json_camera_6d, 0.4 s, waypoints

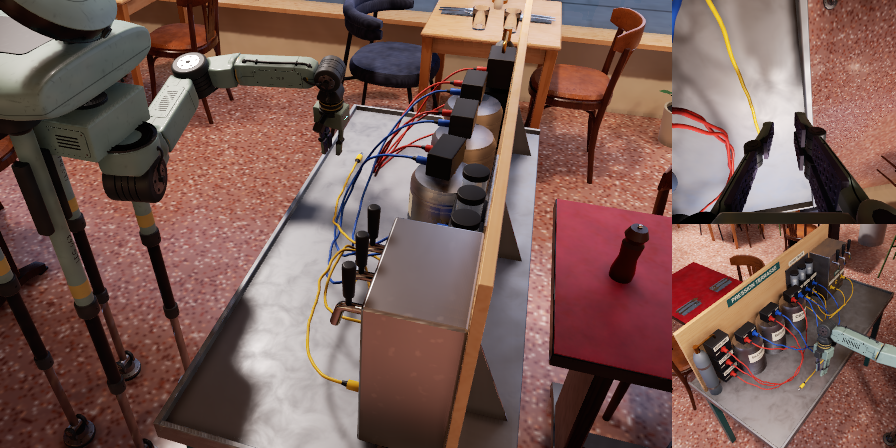R -9 -217 1632, 2 63 77, -89 -34 31, 26. Base. Camera 922, 0 -79 -62
{"arm": {"position": [-0.009, -0.217, 1.632], "rotation": [-0.457, 0.696, -0.554, -0.889, -0.341, 0.305], "gripper": 0.026}, "base": [0.000, 0.000, 0.000]}

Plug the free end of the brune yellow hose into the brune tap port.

{"arm": {"position": [0.068, -0.256, 1.687], "rotation": [-0.313, 0.746, -0.588, -0.950, -0.246, 0.194], "gripper": 0.026}, "base": [0.000, 0.000, 0.000]}
